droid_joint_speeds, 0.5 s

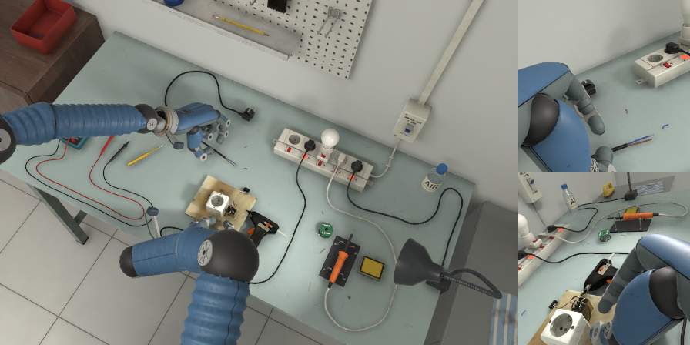R joints 108 -9 42 105 65 84 38, 672 -31 806, 70 16 -69, 17 -98 -6, 7, tips 27 51 198, 29 99 200, 11 70 120, -18 65 106. L joints 104 14 32 65 -25 -8 3, 908 109 793, 0 -32 -95, -98 18 -6, 9, tips 29 -50 176, 32 -101 178, 10 -69 119, -19 -64 107. Torso joints 213. Camera 225 -335 2181, 43 18 -89, 44 -90 3

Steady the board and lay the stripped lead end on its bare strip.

[-0.02, -0.01, -0.01, -0.01, -0.01, 0.00, 0.01, 0.95, 0.000, 0.000, 0.000, 0.000, 0.000, 0.000, 0.000, 0.000, 0.000, 0.000, 0.000, 0.000, -0.03, -0.02, -0.02, -0.03, 0.00, 0.01, 0.01, 0.94, 0.000, 0.000, 0.000, 0.000, 0.000, 0.000, 0.000, 0.000, 0.000, 0.000, 0.000, 0.000, 0.000]
